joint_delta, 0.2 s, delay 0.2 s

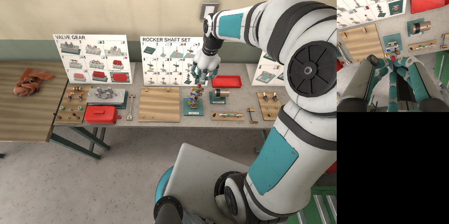R joints -28 17 109 0 55 163, 492 236 1120, 0 0 -100, -71 -71 0, 23, tips 0 -20 146, 17 -6 145, 11 15 145, -12 16 145, -19 -6 146. Torso joints 780. Base. Camera -1 211 1705, 41 16 -90, 36 -93 0

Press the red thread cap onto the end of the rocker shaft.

R504480447500575496538t500480500i521494501m513517501r487517501l480494500 B500500500
